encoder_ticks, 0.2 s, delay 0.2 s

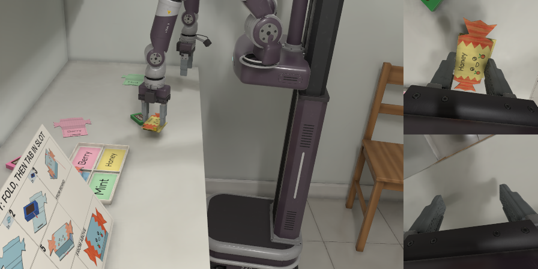R joints 3 37 16 124 -2 2 3, 356 -208 83, 1 0 -100, 6 100 0, 94. L joints 17 30 39 97 0 15 65, 388 284 66, -1 0 -100, -99 14 1, 50. Torso joints 718. Base. Camera 107 1596 712, 8 -88 -46, -99 -12 7
2085,2466,2234,3457,2022,2074,2077,94,2237,2393,2486,3149,2052,2215,2786,50,718,0,0,2048

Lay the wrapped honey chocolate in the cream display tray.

2091,2466,2232,3464,2041,2069,2052,94,2233,2385,2489,3157,2049,2210,2792,48,718,19,36,2139
